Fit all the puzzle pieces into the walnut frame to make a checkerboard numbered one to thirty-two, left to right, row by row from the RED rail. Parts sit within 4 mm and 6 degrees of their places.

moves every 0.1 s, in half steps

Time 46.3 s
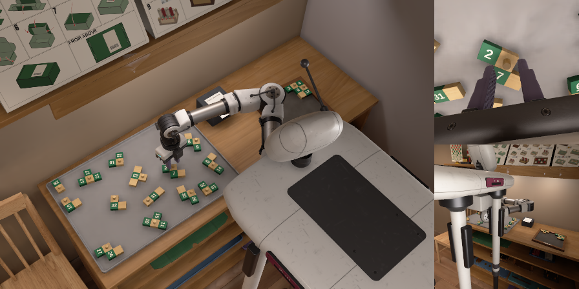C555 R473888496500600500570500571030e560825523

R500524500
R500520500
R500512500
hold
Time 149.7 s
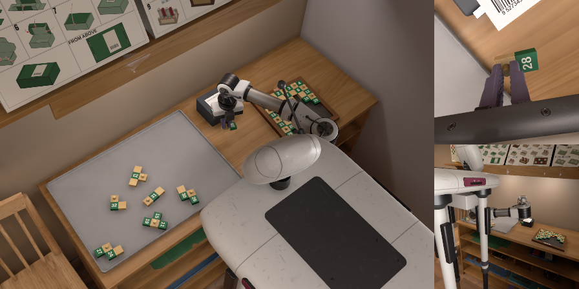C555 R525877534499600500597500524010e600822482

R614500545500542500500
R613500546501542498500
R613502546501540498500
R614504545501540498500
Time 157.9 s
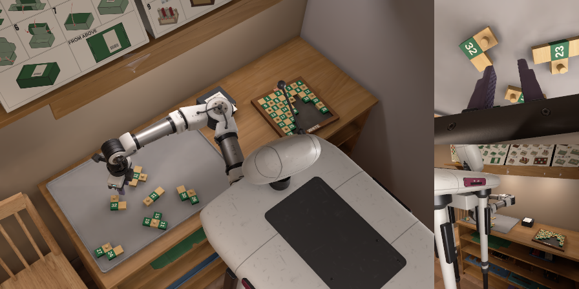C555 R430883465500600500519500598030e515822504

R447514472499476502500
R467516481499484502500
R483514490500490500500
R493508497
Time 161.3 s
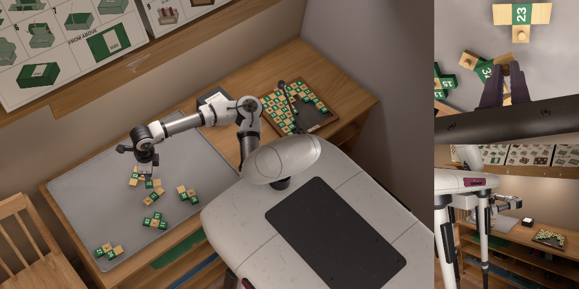C555 R452879477499600500500500600011e539823507

R601500550498494499500
R600500551498494499500
R600500551501494498500
R600500551501492498500
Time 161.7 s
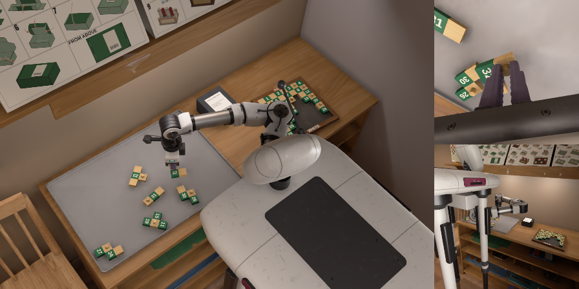C555 R477879490500600500495500600011e564825504

R600500551500492500500
R600500551500494500500
R600500551500494500500
R600500551501494498500
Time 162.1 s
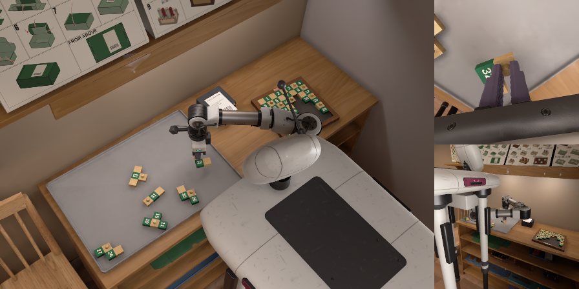C555 R499880502499600500490500599011e587828494

R600500551501494498500
R600500551500494500500e569522443
R600500551500494500500
R600500551501492498500
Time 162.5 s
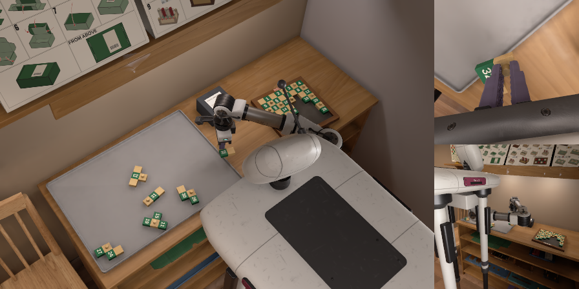C555 R518879512499600500486500599011e603832481

R600500551501492498500
R600500551500494500500
R600500551500494500500
R600500551501494498500
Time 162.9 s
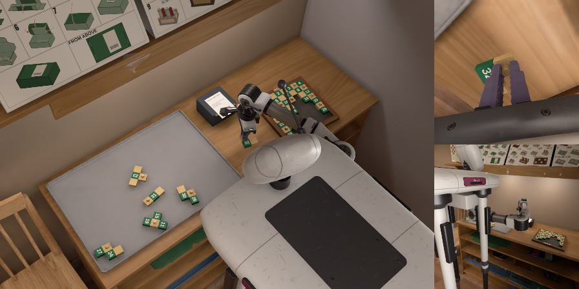C555 R542880525499600500480500598011e613834470

R600500551501494498500
R600500551500492500500
R599500553500492500500
R600500551501494498500
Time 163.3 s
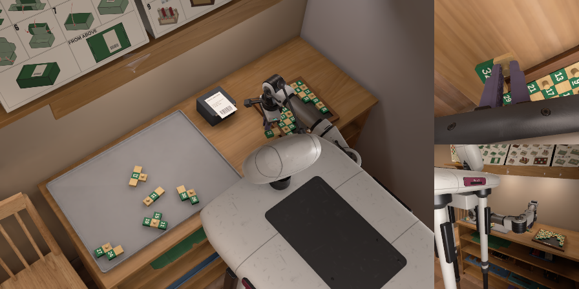C555 R564880536499600500474500597011e617835464

R600500551501494498500
R602500552501494498500e501502498
R600500551501494498500e498506505
R599500553500494500500
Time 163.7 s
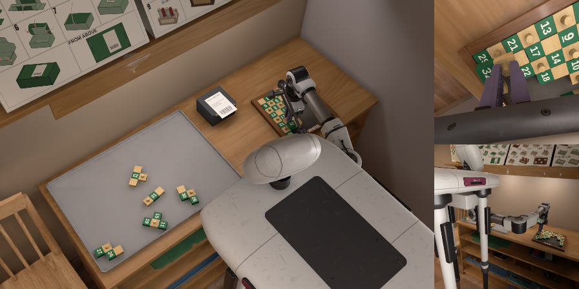C555 R586879548500600499470501595011e617835463

R599500553500492500500
R599500553503492499500
R593500551503494497500
R585502545501494498500
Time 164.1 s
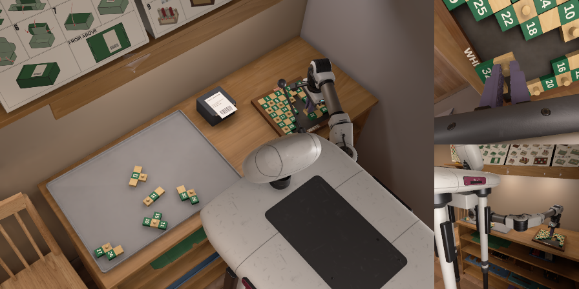C555 R607880559499600500465500594011e614834468

R569508537501494498500
R552512530501496498500
R534512522501496498500
R518512513
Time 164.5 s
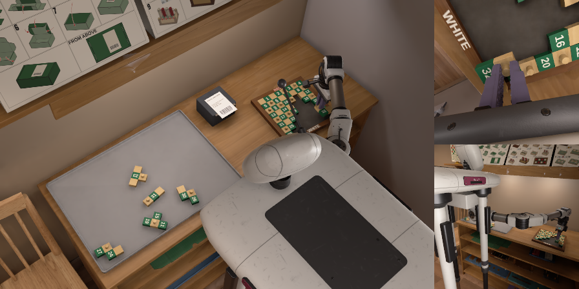C555 R617882564500600499462500592011e610834474

R506508507
hold
hold
hold
R501512498
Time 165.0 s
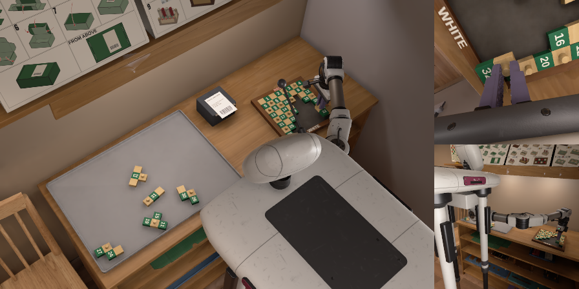C555 R618883565500600500462500592011e609834475

R503524497
R503526497
R500520500
R502518501
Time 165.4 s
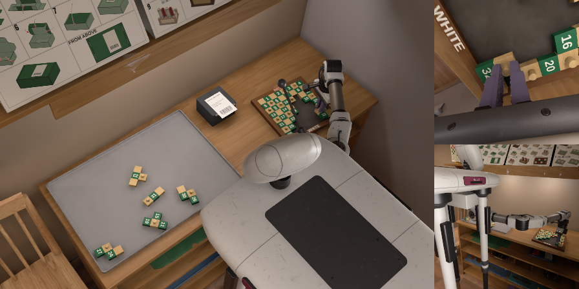C555 R618888564500600500462500592011e610836474

R502518501
R502516501
R502512501
R503508499
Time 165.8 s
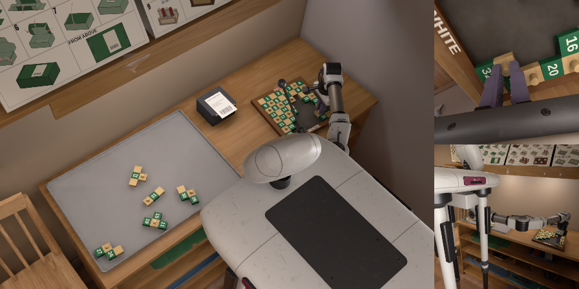C555 R618891565500600500462500592011e609838474

hold
hold
R500500500
R502500501500500500520
hold
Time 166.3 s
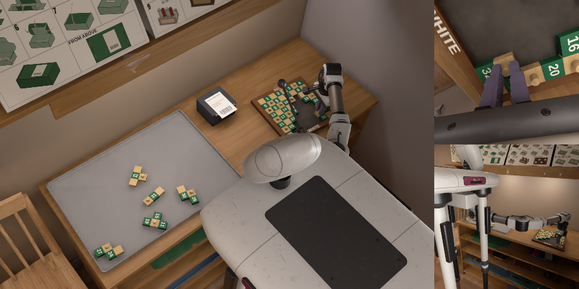C555 R619891565500600500462500592011e610838474

hold
hold
hold
hold
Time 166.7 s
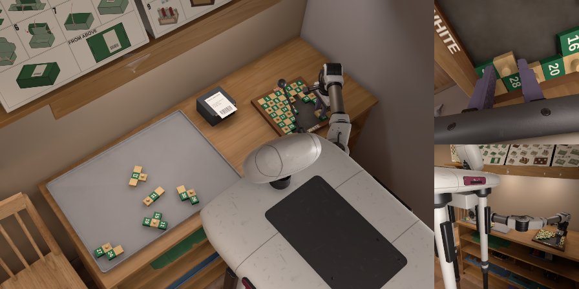C555 R619892565500600500462500592031e610838474

R498486499
R495472498500502500500
R483464490500506500500
R468466479500510500500
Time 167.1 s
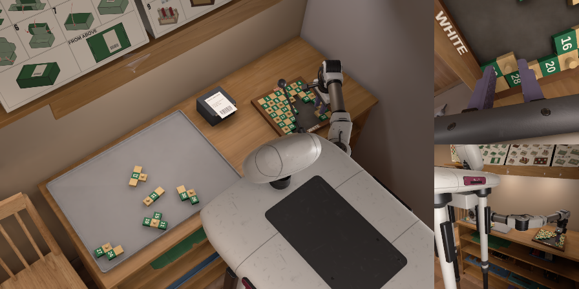C555 R616886563500600500464500593031e610836473

R447472467500514500500
R429480457499520502500
R418490448499522502500
R412498443498522499500
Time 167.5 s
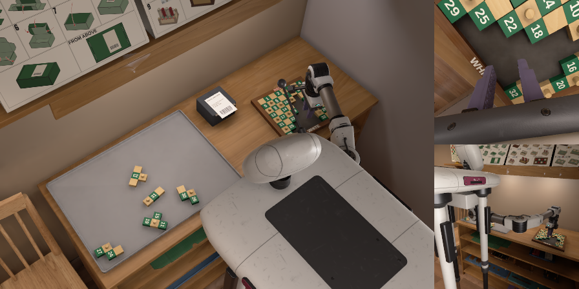C555 R601882553500600500478500598031e616835465

R407500443498522499500
R406500445499522502500
R407500443499522502500e510514483
R407500443499522502500
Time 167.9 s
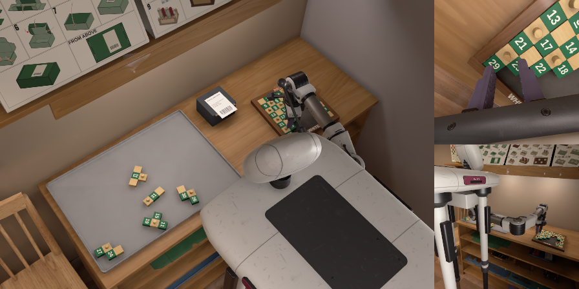C555 R583882542501600500492500600031e619836459

R406502445499522502500
R407502443499522502500
R407500443499522502500
R407500443497522501500
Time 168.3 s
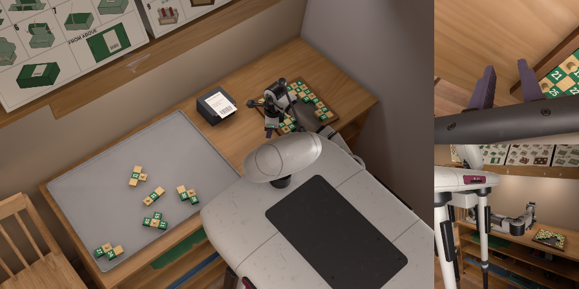C555 R561882528500600500511500599031e619837459

R406502445497520501500
R406502445500520500500
R407500443500522500500
R407500443499522502500
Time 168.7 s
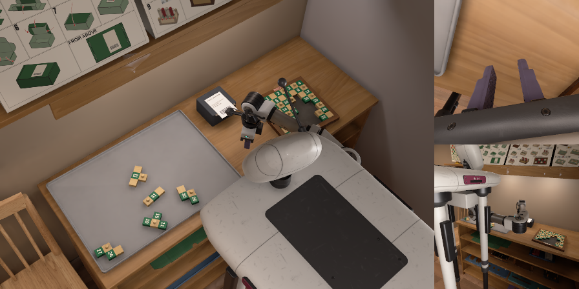C555 R543882517501600500525500597031e616835464

R409500444499522502500
R409500444499522502500
R408500446500522500500
R408500446500522500500e448492562
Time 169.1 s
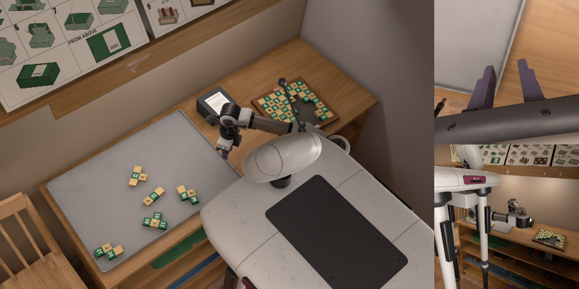C555 R521882503500600501542499591031e609833475

R409500444498522499500
R409500444499520502500
R409500444499520502500
R409500444499522502500
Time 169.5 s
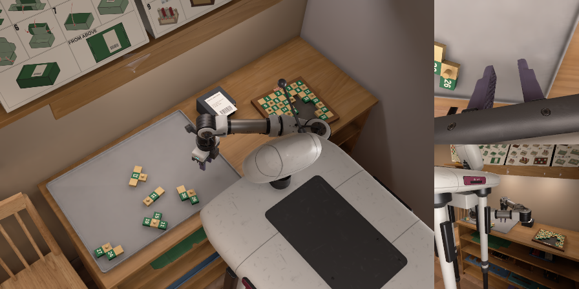C555 R501882491500600500556500583031e594830489

R408500446500522500500
R408500446500522500500
R409500444500522500500
R409500444499522502500e387488541
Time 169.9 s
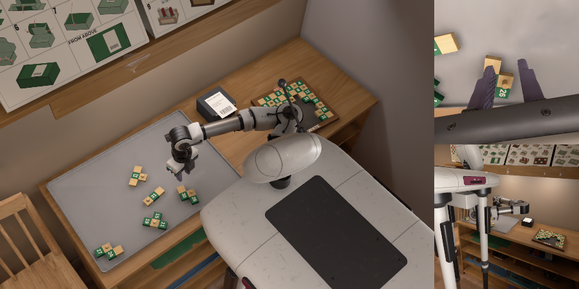C555 R483882480500600500567499574031e572824501

R408500446499522502500e384490533
R408500446500522500500e381488526
R414502448500522500500
R423504452499520502500
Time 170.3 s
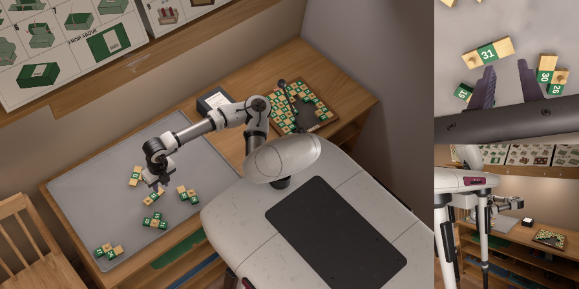C555 R464882468501600500579500562031e546822507

R437508461501518503500
R450512469502516501500
R467514481500510500500
R483514490500506500500
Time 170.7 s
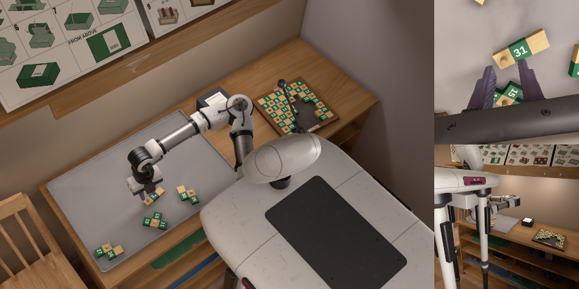C555 R452885460500600500585499552031e531821507

R493508497
R498502499499500502500
hold
R500500500
